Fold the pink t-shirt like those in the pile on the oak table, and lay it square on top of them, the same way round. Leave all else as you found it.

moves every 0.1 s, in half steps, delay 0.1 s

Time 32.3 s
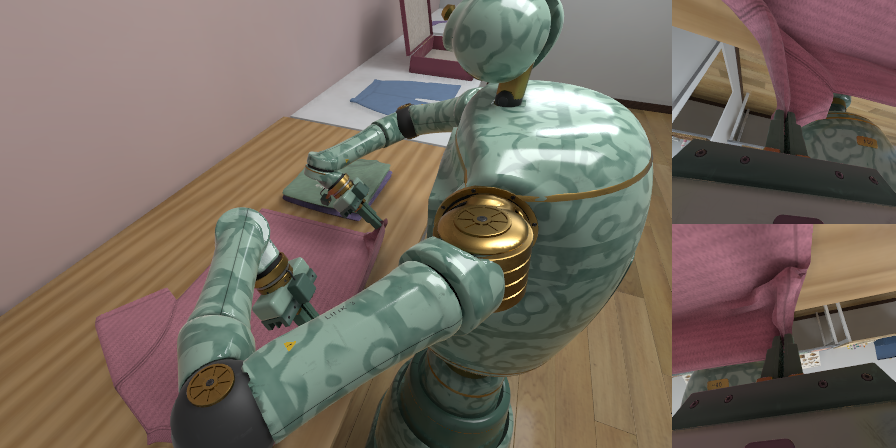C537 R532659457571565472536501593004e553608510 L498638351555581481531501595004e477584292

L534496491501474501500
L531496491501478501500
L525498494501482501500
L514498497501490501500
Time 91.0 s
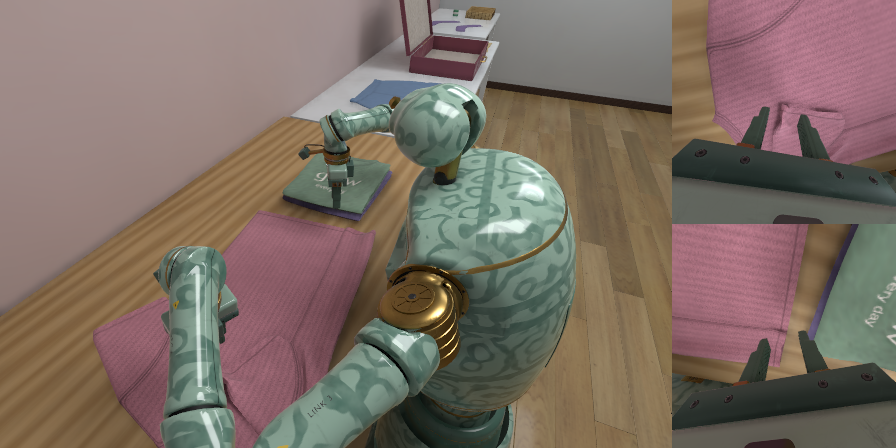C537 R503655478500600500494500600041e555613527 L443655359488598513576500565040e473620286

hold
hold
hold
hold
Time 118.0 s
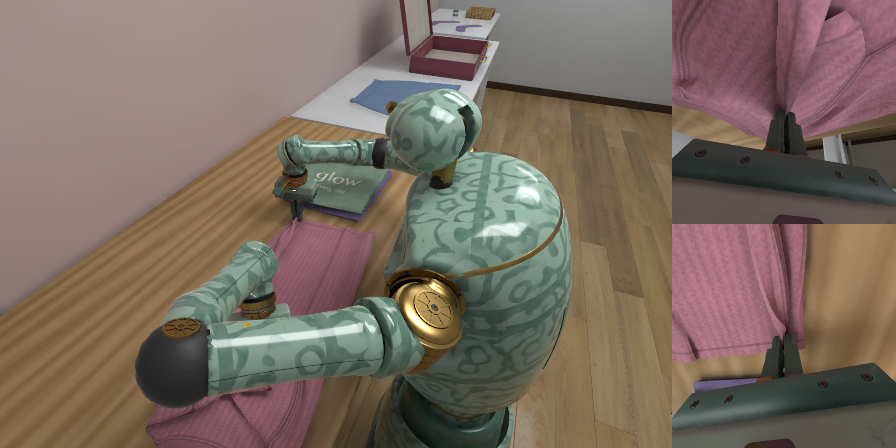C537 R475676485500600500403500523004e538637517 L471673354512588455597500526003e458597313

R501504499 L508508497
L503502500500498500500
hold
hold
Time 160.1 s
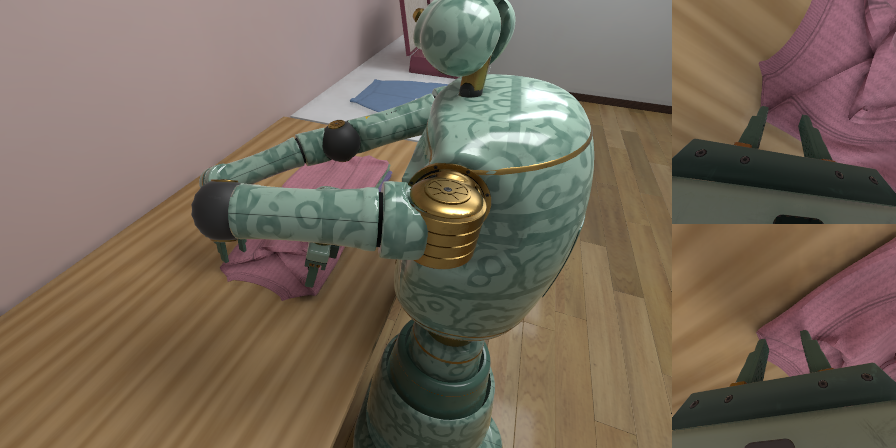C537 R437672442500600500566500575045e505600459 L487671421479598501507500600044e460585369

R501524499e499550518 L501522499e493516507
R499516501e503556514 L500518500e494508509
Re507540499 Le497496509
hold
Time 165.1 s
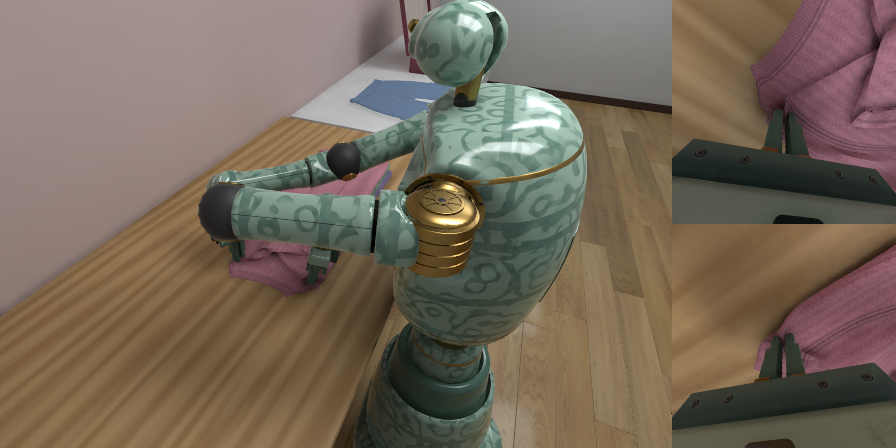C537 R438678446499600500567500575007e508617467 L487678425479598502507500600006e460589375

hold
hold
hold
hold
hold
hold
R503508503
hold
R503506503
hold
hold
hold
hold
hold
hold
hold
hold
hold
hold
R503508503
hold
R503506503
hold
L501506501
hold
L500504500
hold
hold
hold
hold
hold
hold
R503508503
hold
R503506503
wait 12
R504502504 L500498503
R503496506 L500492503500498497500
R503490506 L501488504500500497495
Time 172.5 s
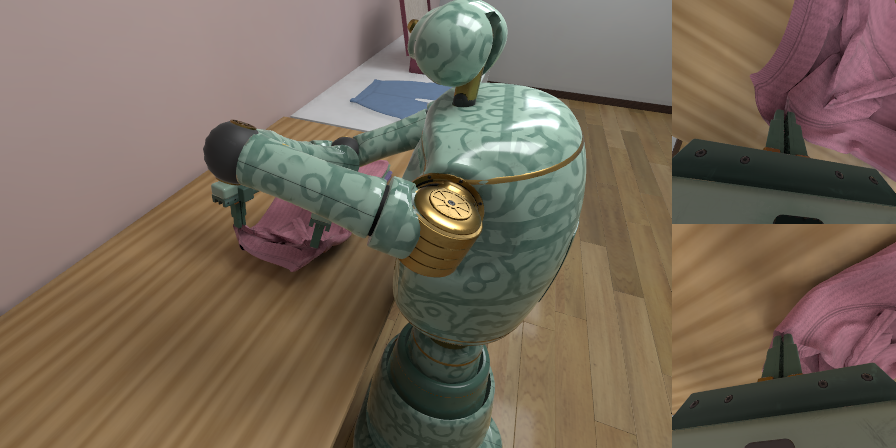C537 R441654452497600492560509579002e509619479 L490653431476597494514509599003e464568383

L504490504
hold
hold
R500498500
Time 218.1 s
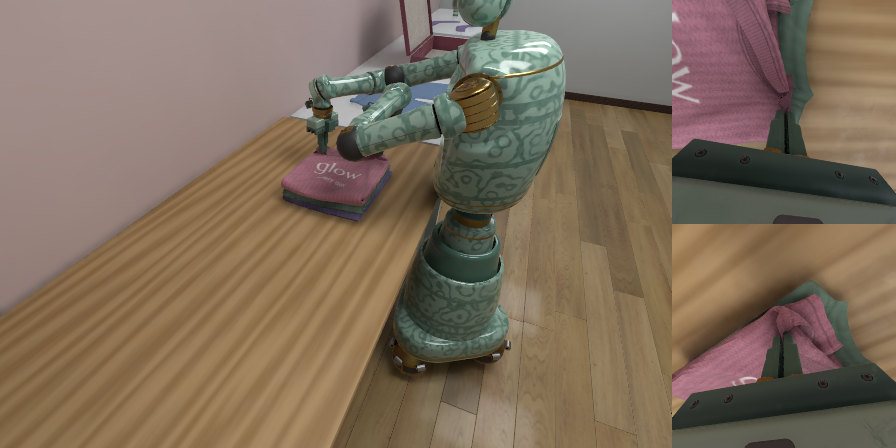C537 R492661568500600500567500574003e554610606 L541661562484598512560500580002e514618493

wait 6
R501494504496496501500 L501498501499500501500
R504490510494490503500 L501498501494502503500
R506488517490484504500 L503498500492502503500
R504488521489482506500 L503498500490500504500
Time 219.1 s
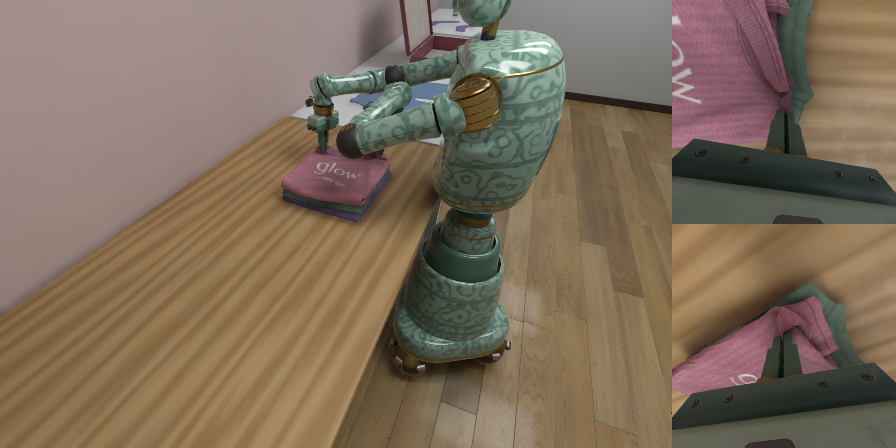C537 R492660569498600497563503577003e555610608 L541661562482598510561503579002e514617495

R504488521487480507500 L503498503490500504500
R504490521487478507500 L504498501490500504500
R504494521487480507500 L504498501489500506500
R506498520487480507500 L506500503487500504500
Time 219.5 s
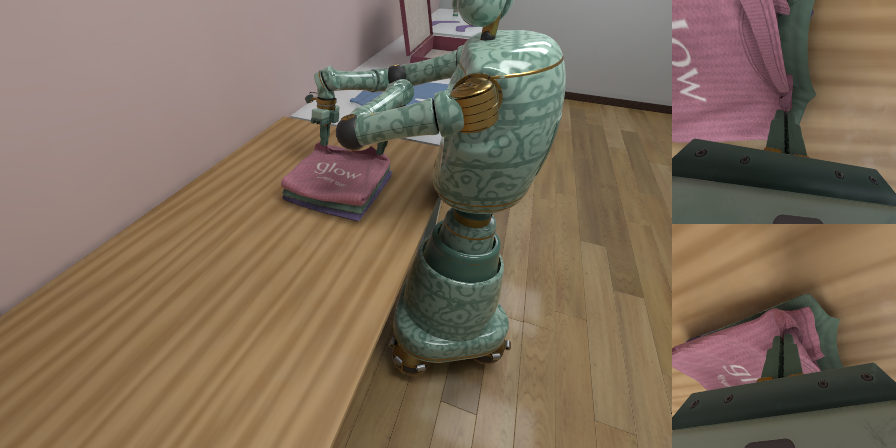C537 R493657574494599487550514585003e558612616 L542660562479598503560511579002e514612500

R506500523487480510500 L504500504485500507500
R503502523486482511500 L506500503483498509500
R503504523485484513500 L507502504482498507500
R504508521485484513500 L509504506482498507500e517482545
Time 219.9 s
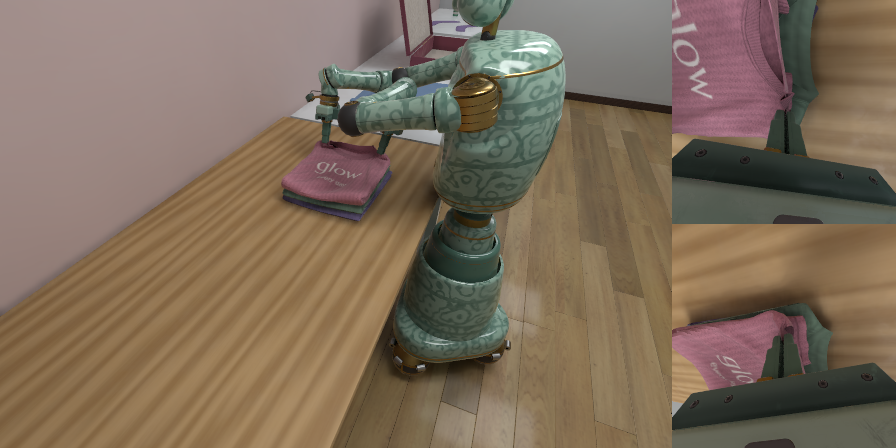C537 R494658579490597476536526589003e563617623 L543661563474596491559524577002e515606508

R504510521485484513500 L510506507482500507500
R504512521486484511500 L510506507482500507500
R503512520489486509500 L507504507485498507500
R503510514492490509500 L507504504489498506500
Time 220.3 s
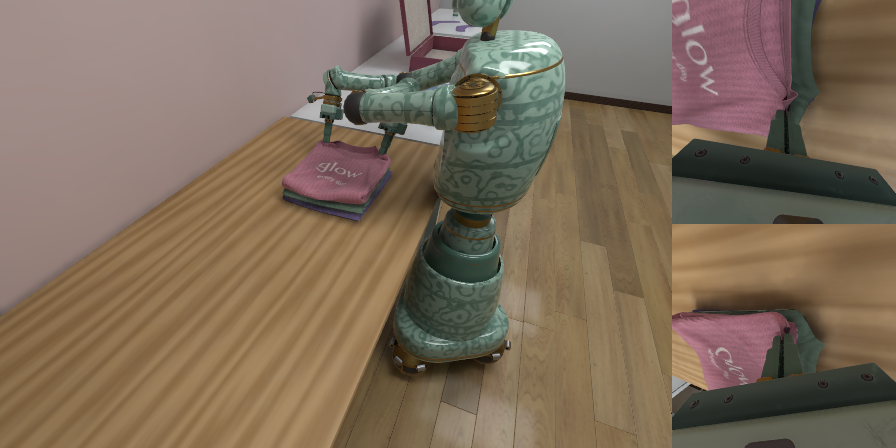C537 R495661584485592463521539589003e570623628 L544662565468592476556539573002e520601520

L506502503
R501500501499498501500
hold
hold
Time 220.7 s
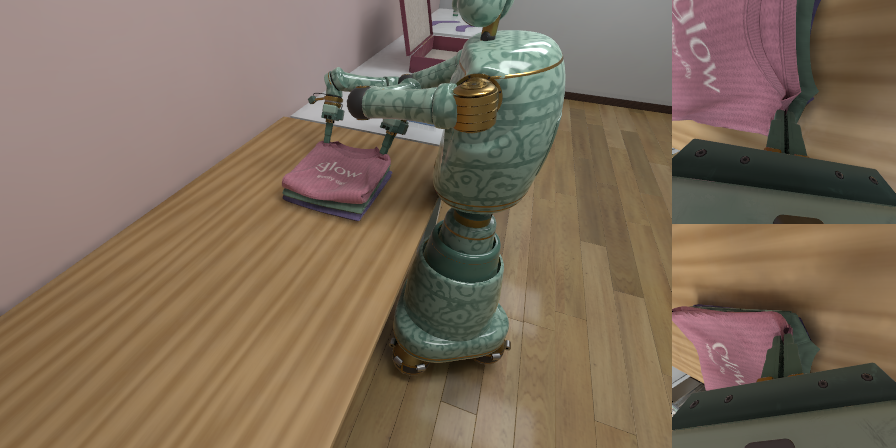C537 R495661585484591461518542589003e572624629 L545663565467591474556541572002e522600522

R500500500 L500500500499500501500
R500504503494500503500 L503504503492500503500
R501508507487498507500 L504506504487500504500
R502510513482498510500 L507508507483500506500
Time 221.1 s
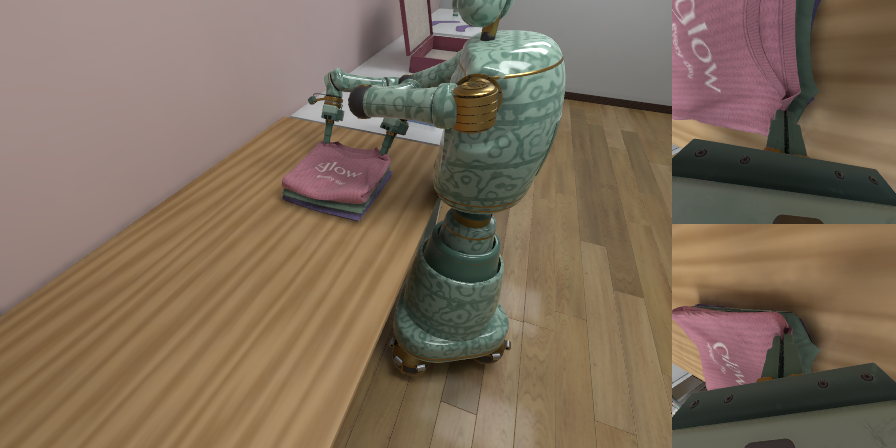C537 R495662586483588457516546587003e573626630 L545663566465589469555546570002e524599525

R502510513482500510500 L507508507482500507500
R503510514482500510500e527528501 L507508507480500509500
R502510513480498511500 L507508507480500509500e540508534
R502510513482498510500 L509504503480498509500e536540521
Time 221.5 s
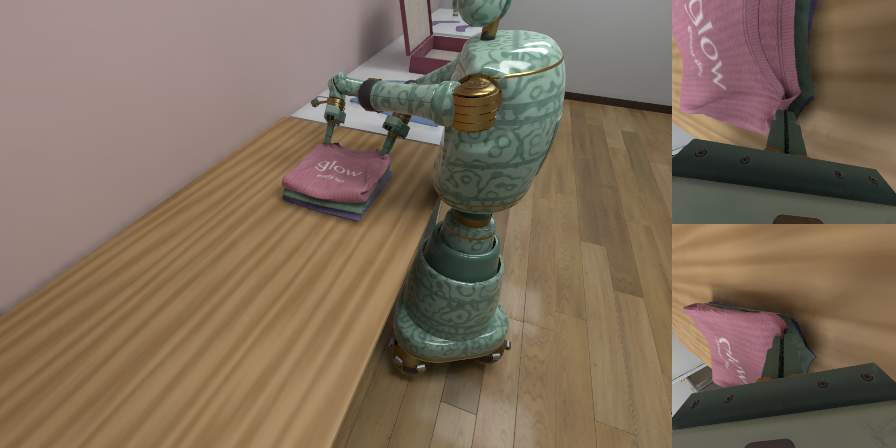C537 R495664588478581446512558581003e578630631 L546665567461582458552558563002e530598532

R502508510486498509500 L507506504485500507500e530562507
R500504506492500506500 L503508506e518546501
hold
hold
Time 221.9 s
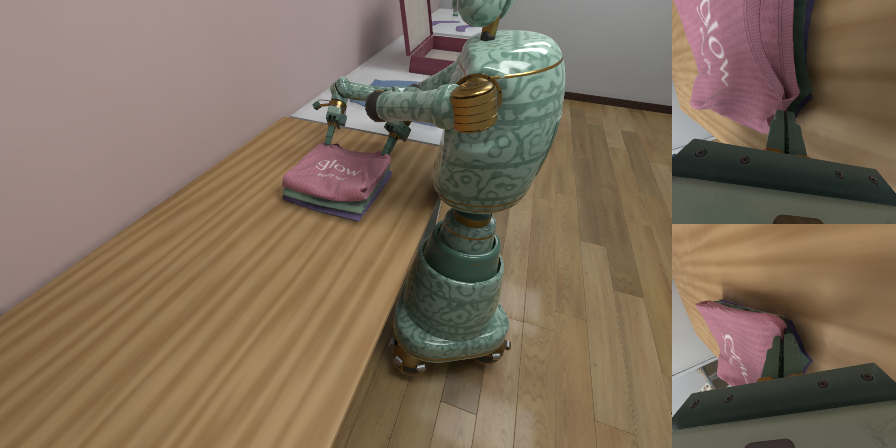C537 R496666590474574438508565575003e581634631 L547667568458576450550565558002e536607534

hold
R500500500500500500510 L500500500499500499511
L500498500
R500496500
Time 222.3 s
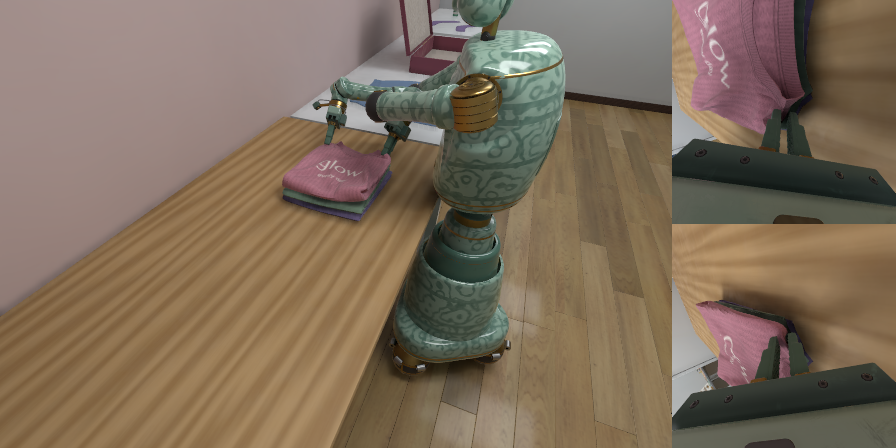C537 R495666590474574438508565575013e581634631 L547667568458576450550565557013e536607534

R501496499 L501498499
hold
hold
hold
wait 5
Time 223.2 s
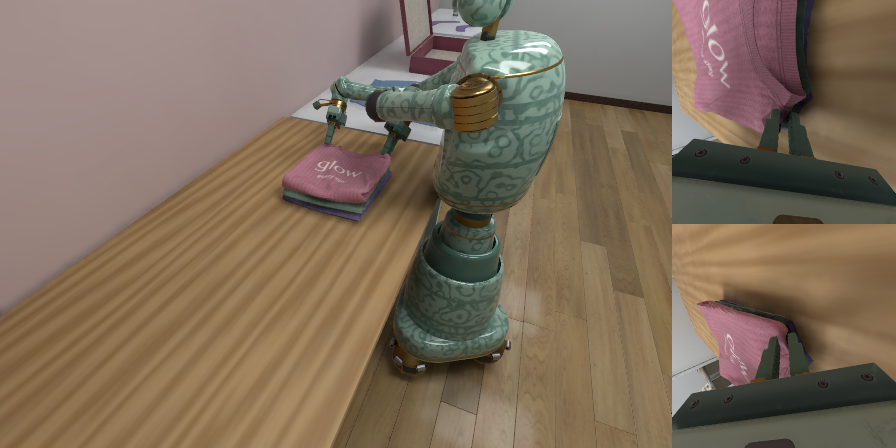C537 R496666590474574438508565575013e581634631 L547666568458576450550565557013e536607534

R503500506503500497500 L504500504507500499500
R504500510507500496500 L507500510513500496500
R504500516510500496500 L509500514518500493500
R507498518513500496500 L510498515524500490500e483516478
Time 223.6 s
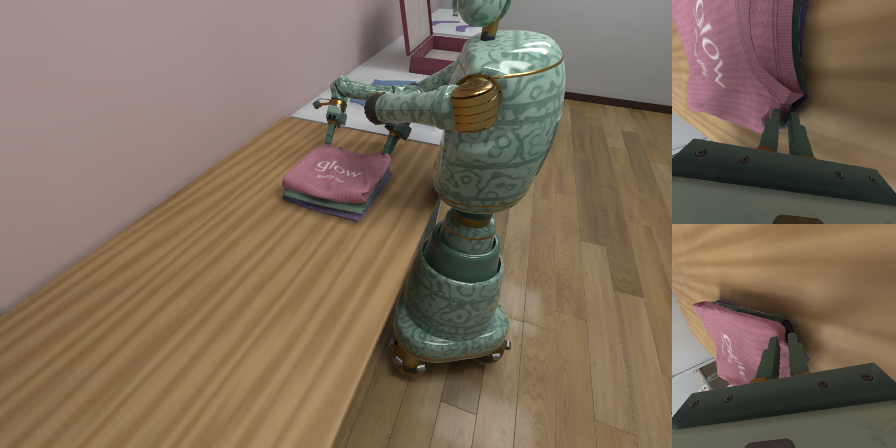C537 R496666591476577441510563577013e581633631 L548666570460580455551560561013e535608533

R509494523515500493500 L510496518527500490500e481516473
R509490523518500493503 L509492520528500488503e481516473
R507484521520500491500 L509486517528500488500e480514472
R504478516521500490500 L506478514527500490500e476506473
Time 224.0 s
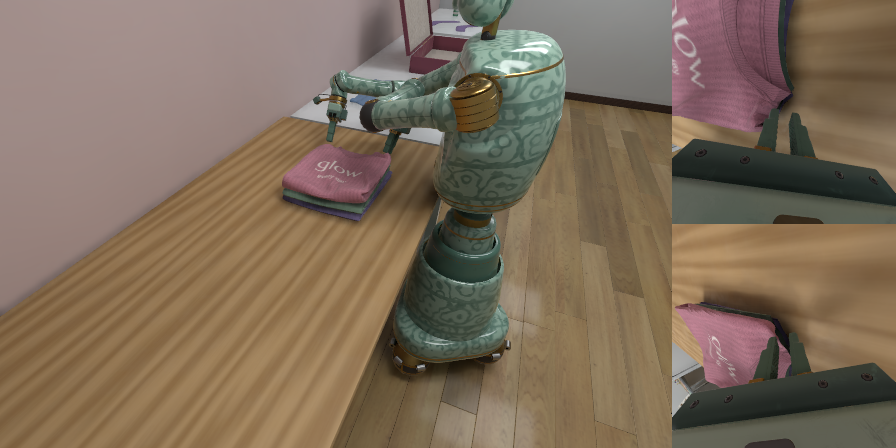C537 R498665596480585451513552584016e580629634 L550665574467590472555542572016e532612528

R500468506523504488500 L500468506523496488500e470488473
R496460496524508487503 L493460499518492487503e464472473
R491452486525508486500 L487450493517492489500e459456471
R490452479527510484500 L483448489515492487500e457450466
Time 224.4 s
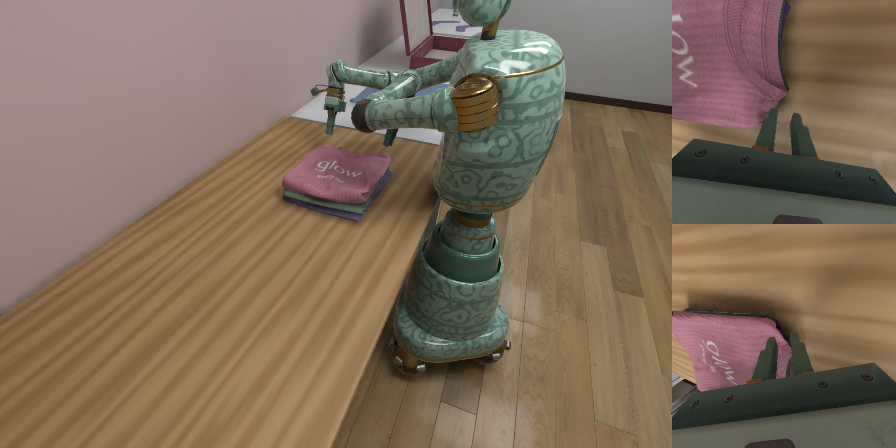C537 R497657597486593467520535591019e575622635 L549658575476596487555525580019e525610522

R490454476524510487500 L479450487514492489500
R488458475521510487500 L479456485513492490500
R488462472520508489500 L477462480510490490500
R487464468517508491500 L474466475510490490500
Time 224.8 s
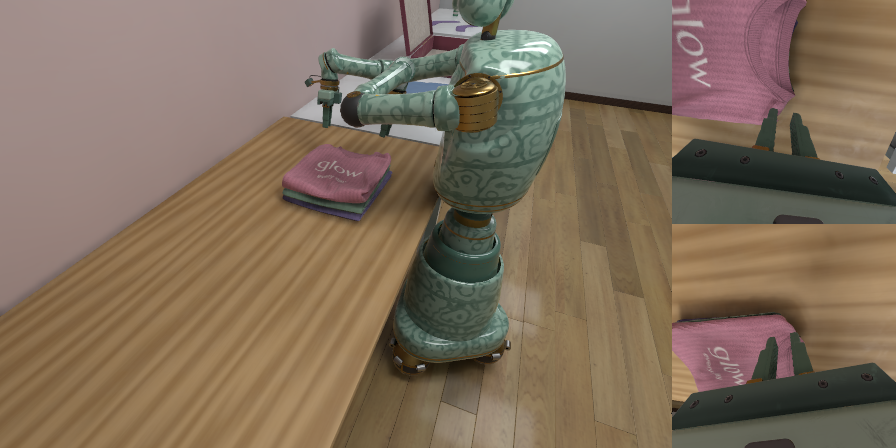C537 R495648592494599485530517594019e564610629 L545647572484599497552511585019e517602514

R487468465515510493500 L471470469508492491500
R487472465515508493500 L473472468507494493500
R488478469514506494500 L477478472506494494500e484504456
R491484475510504496500 L481486479504494496500e490508468
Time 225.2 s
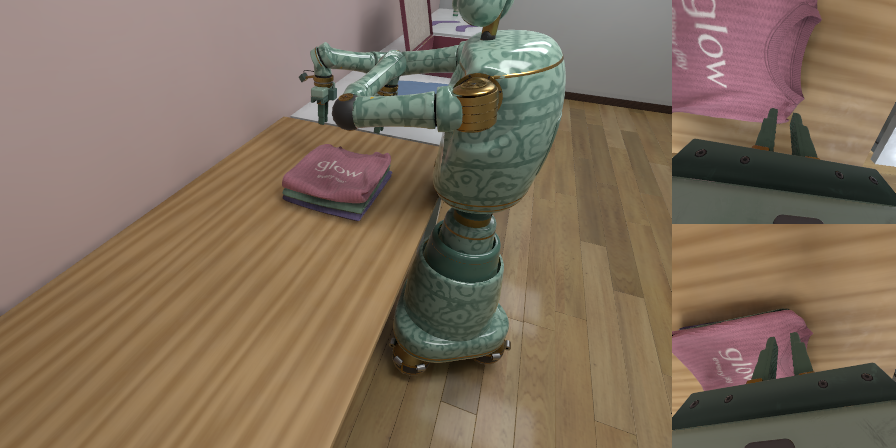C537 R492641585499600497536503593019e556601620 L539641565490599503547502588019e511600503

R497490486 L490494490e494504483
Le497498494
L501498501500500500500
R500500500500502500500
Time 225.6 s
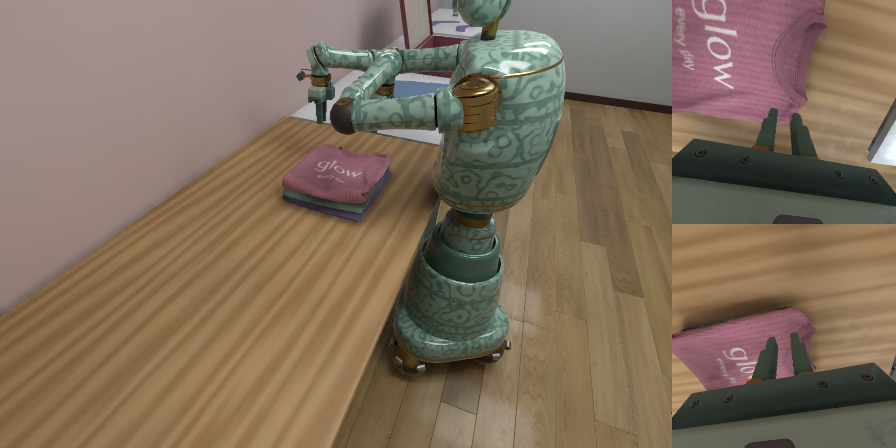C537 R491640582500600500538500593019e554598616 L537640564492600504546500589019e510601499

L501500499
hold
R503498503500500500503 L500500497500502500503
R511496508 L490498490500508500500
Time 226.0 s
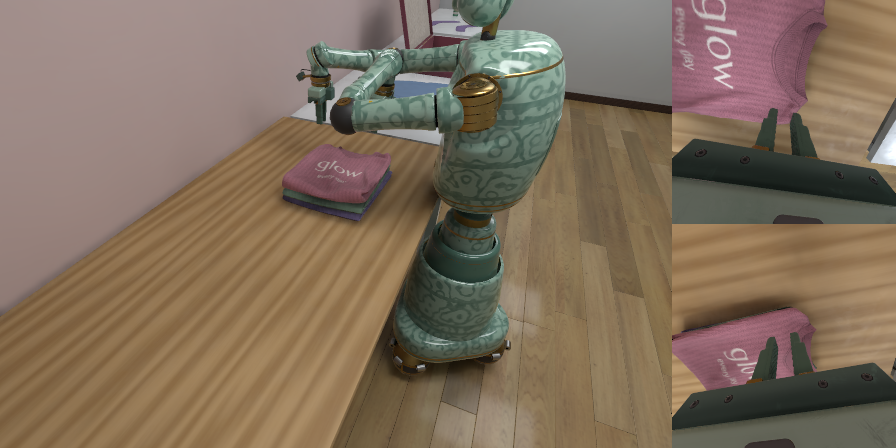C537 R491640582500600500538500592019e554598615 L537640563492600504546500589019e510601498

R520492514500500500504 L477496483500514500505
R528490520 L464496473499522499500
R536488527500498500504 L457498466499528499505
R543486531 L450498462499532499500e497524449
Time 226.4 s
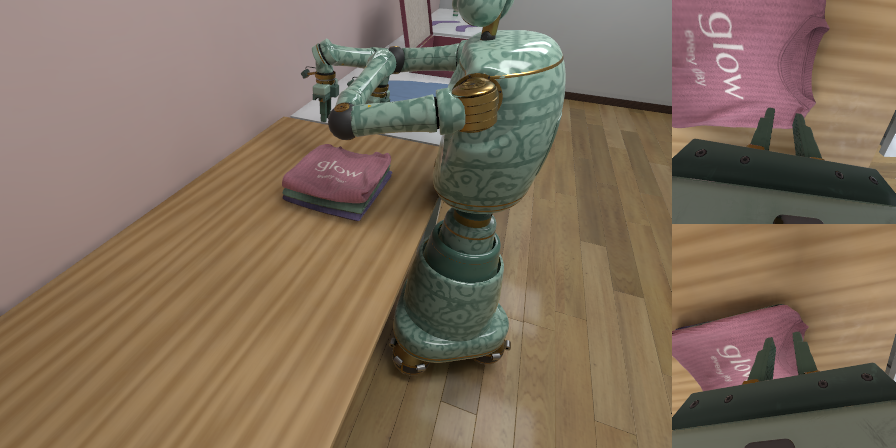C537 R495638586500600500538500592030e556598621 L531639559493600505557500582032e509602493

R546484534500500500504 L444496459499536499505e500526449
R547484532 L443496458497536500500e500524449
R550486529500500497504 L443498458497536500505e500514452
R551486528 L446500458499538499500e500504452
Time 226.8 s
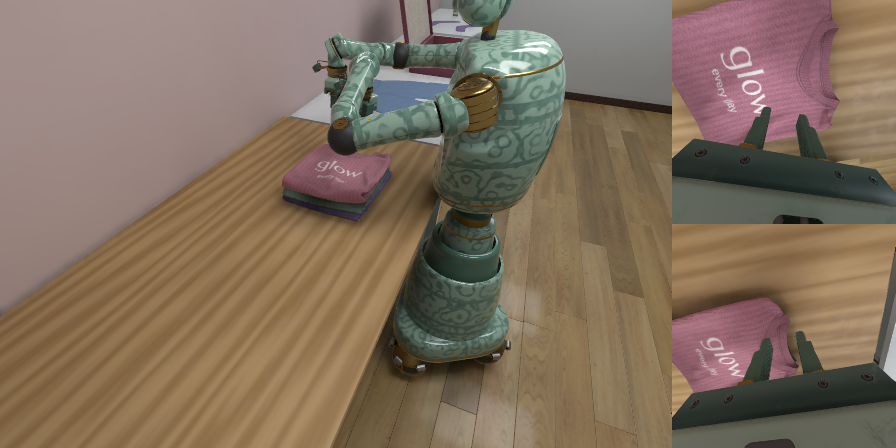C537 R505635593499600500538500593038e562597632 L519639550496600505577500564042e509607482

R550484526500500500504 L447500459499538499504e500498452
R551486525 L449500461497536500500
R551486522500500497503 L447500462497536500504
R551486519 L447502462497536500500e504502467
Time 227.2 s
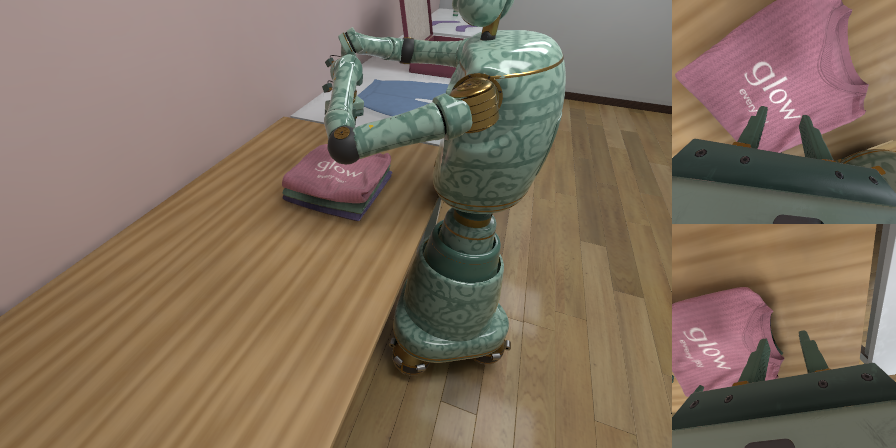C537 R516633599499600500538500593045e570595642 L507639541498600505592500540050e509608472

R551486519500500497504 L449504461499536501504e501494467
R552486518 L450506462499538501500e503502472
R555486515500500500503 L450510465496538501503e505508477
R555486515 L450514465496536501500e507512484
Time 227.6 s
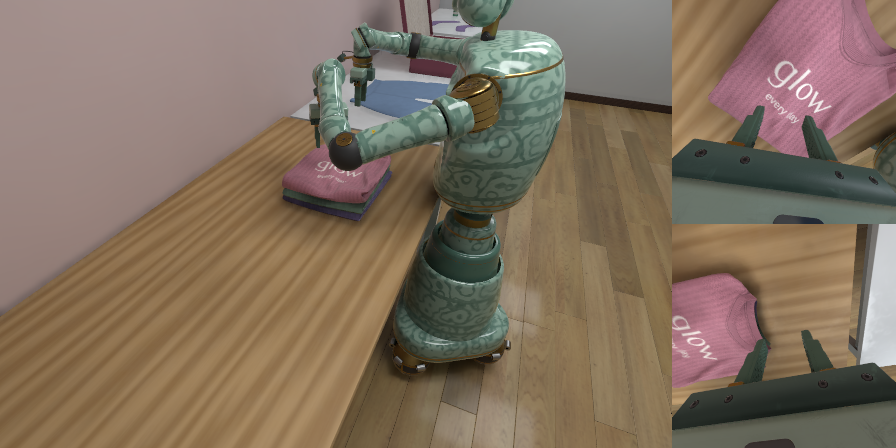C537 R527630603499600500538500593052e578592650 L496640533500600504599500513057e509609465

R557486514499500499504 L453516465499536501504e508512483
R557486511 L453520465499538501500e507512484
R555486509500500497503 L453520465497536500503e506508489
R552488509 L457520469496534501500e506510491
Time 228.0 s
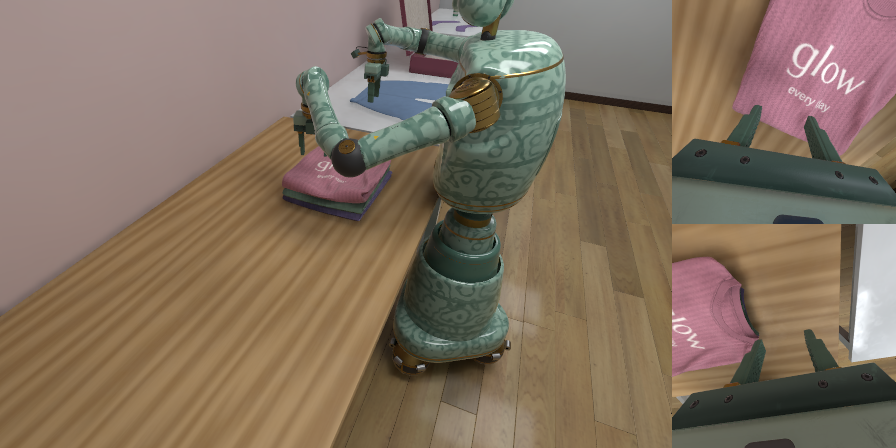C537 R539627605499600500538501593059e587589656 L485644525501600502599500485064e511611461

R547488507 L462518473497530503500
R540490502 L470516479499524501500
R530494501 L479512485499518501500
R518496501 L489506492499510501500e500500497
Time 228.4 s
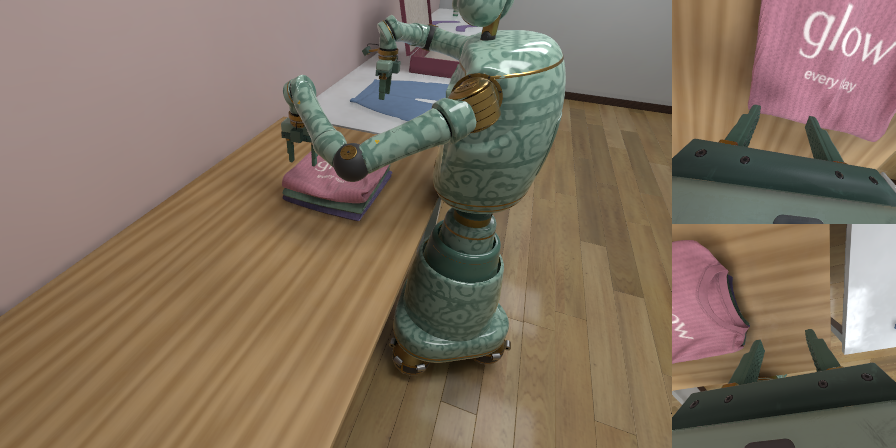C537 R548625607500600500538500593059e594587660 L477648520501600500594499465064e512614461

hold
hold
hold
R500500500 L499516496
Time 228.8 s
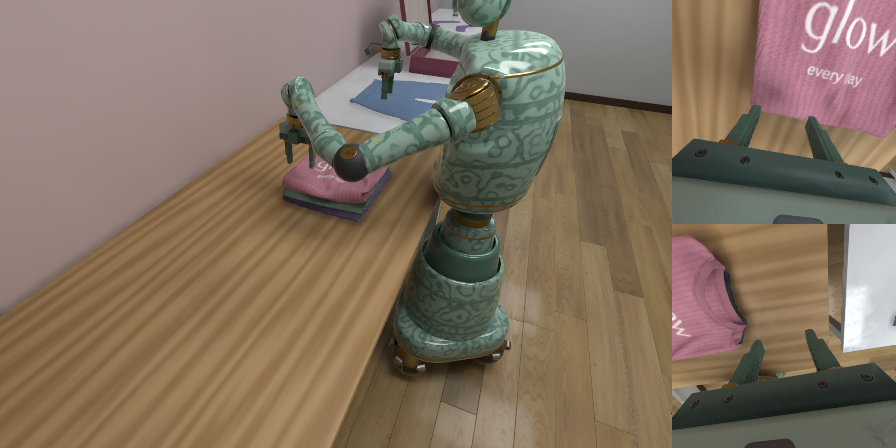C537 R550625607500600500538500593059e595586661 L476649519500600500593500462064e512614460

L496534493
L496546493
L497548494
L500544497
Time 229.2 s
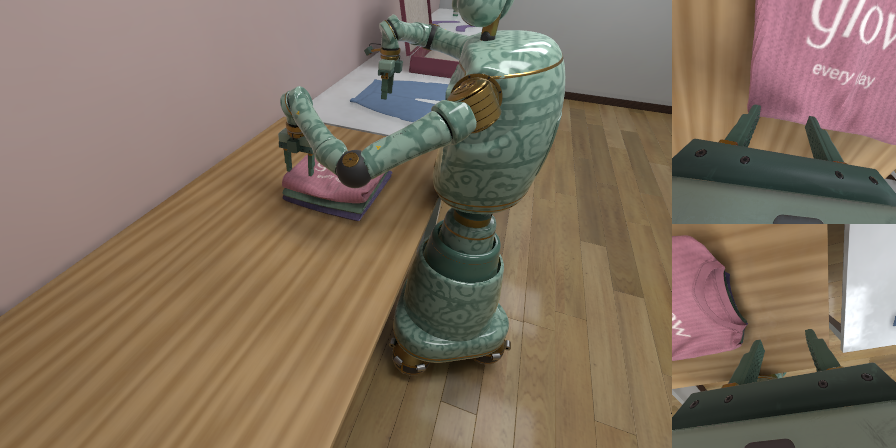C537 R549625607500600500538500593059e595586661 L475657518500600500593499462064e514618460

L500538500
L500522500
hold
hold
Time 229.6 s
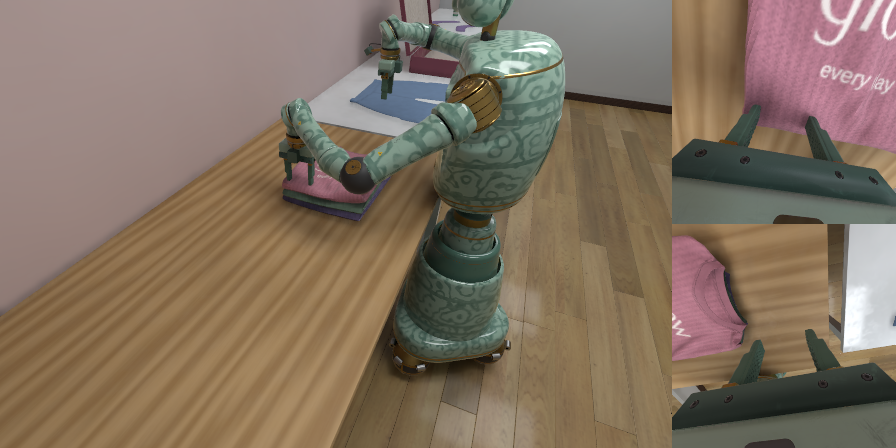C537 R549625607500600500538500593059e595586661 L475663518500600500593500462064e517623461

L501500499
L501504499
L500508500
L500510500
L501512501
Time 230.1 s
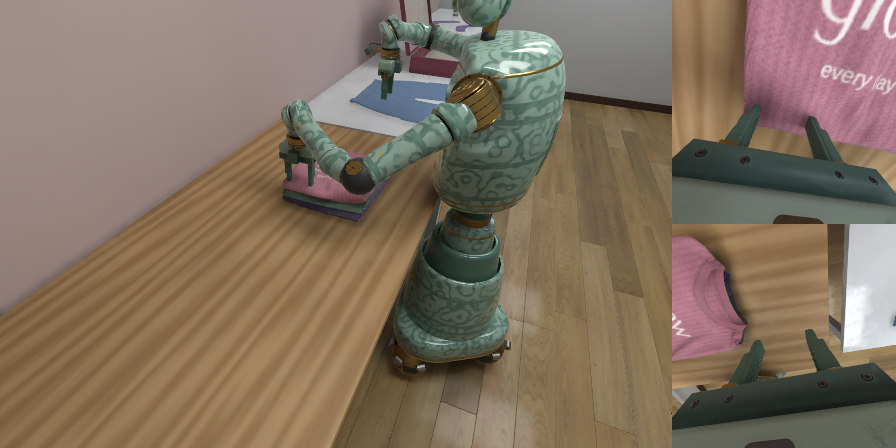C537 R549625607500600500538500593059e595586661 L475664518500600500593500462064e517624461

L503512500e509514506
L501510499
L500512500
L500514500
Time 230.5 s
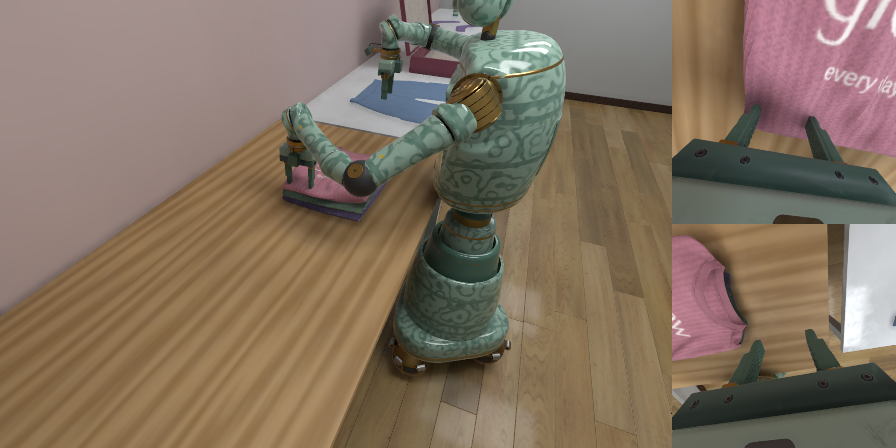C537 R550625607500600500538500593059e595586661 L475666518500600500593500462063e518626462

L501514499
L501498499
hold
hold
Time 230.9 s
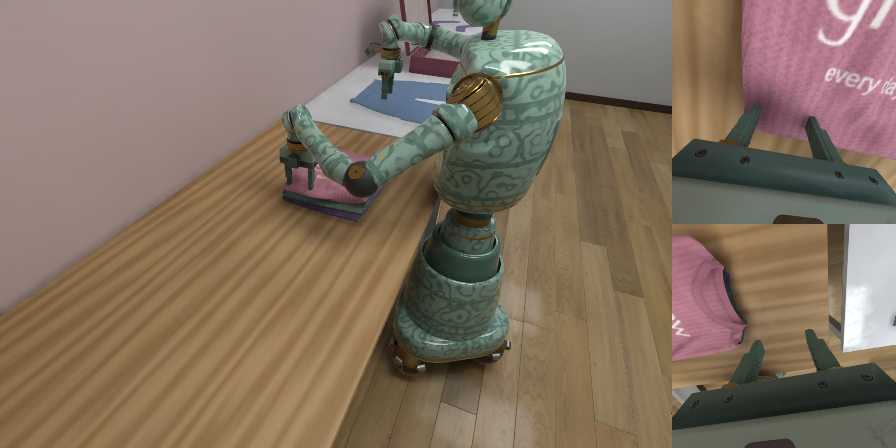C537 R550625607500600500538500593059e595586661 L475667518500600500593500462063e518626462

hold
hold
hold
L503480500
L504458499
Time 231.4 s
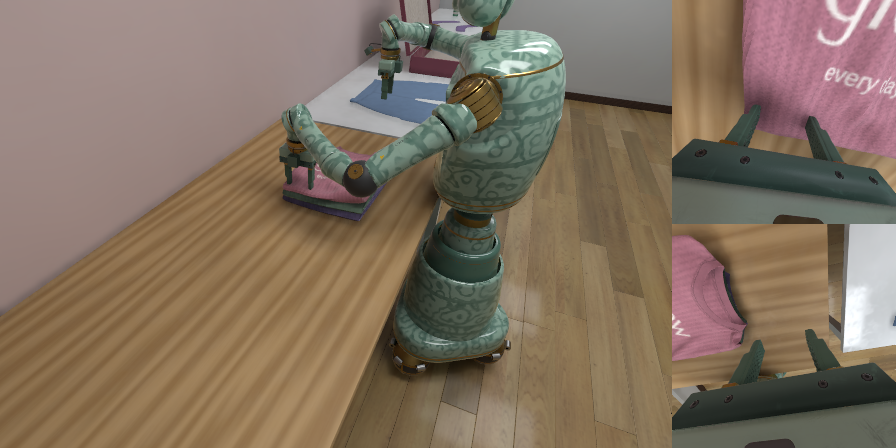C537 R549625607500600500538500593059e595586661 L475667518500600500593500462063e518626462

L507448496501502499500
L515448493
L537454483500500500500
L559466474
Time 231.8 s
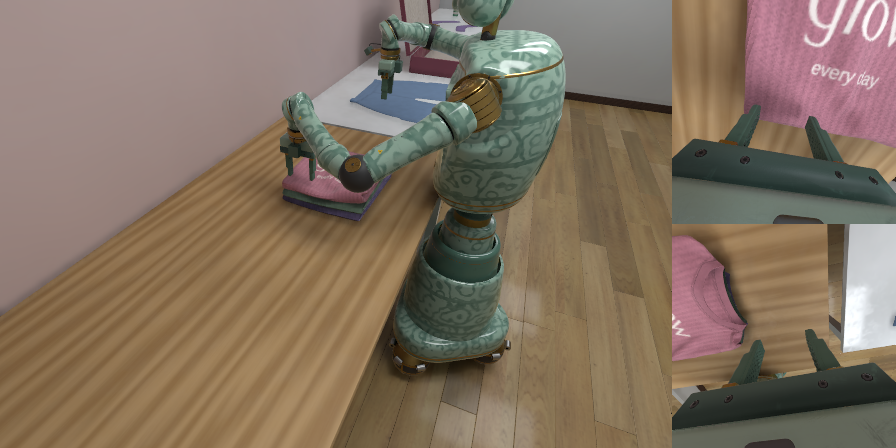C537 R549625607500600500538500593059e595586661 L477657517500600500592500462064e516620459

L572480467
L575490467e518494445
L572498470
L568502471
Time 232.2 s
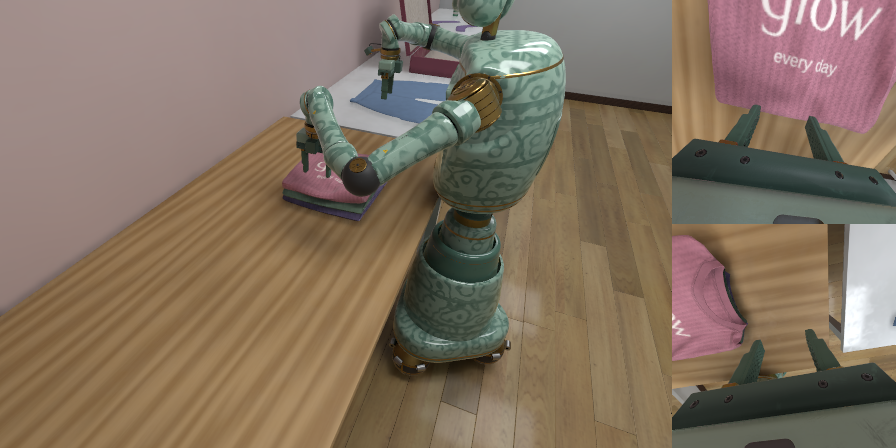C537 R550625607500600500538500593059e595586661 L491652511499600500592501462064e518617447

L569506470
L569510470
L559514474
L545512480e522506474
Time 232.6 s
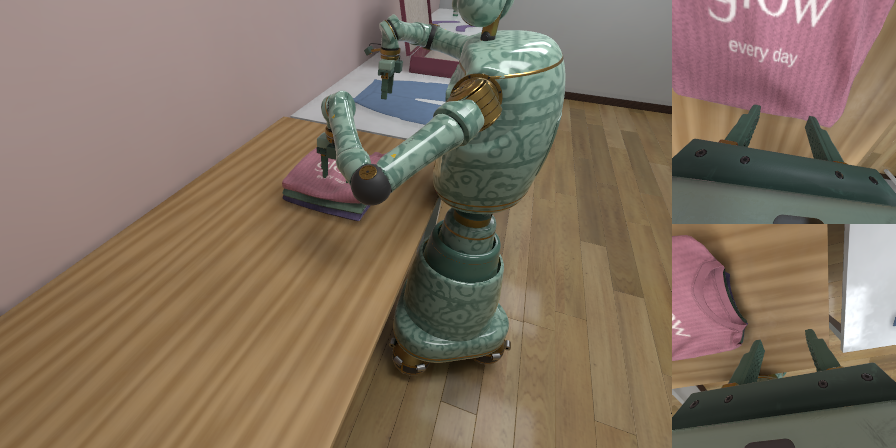C537 R549625607500600500538500593059e595586661 L505653505499600500592501462064e523615437

L525508488
hold
hold
hold
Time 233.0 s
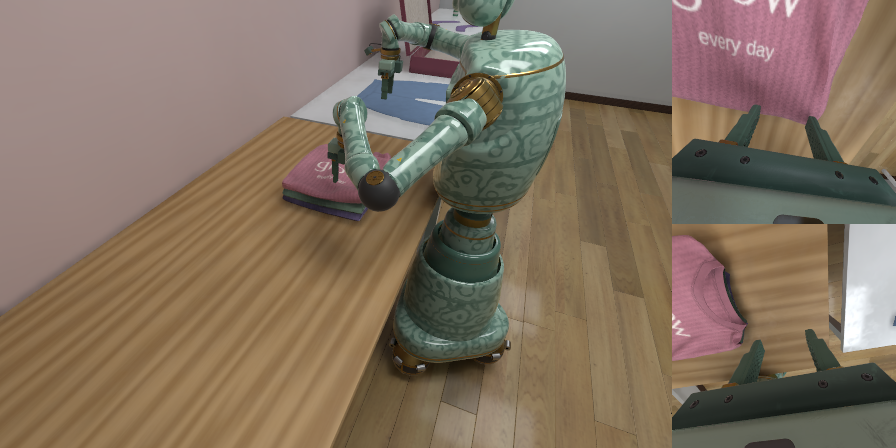C537 R550625607500600500538500593059e595586661 L512655502500600500592500462064e526616433

L500498500
hold
L500506500
L500518497
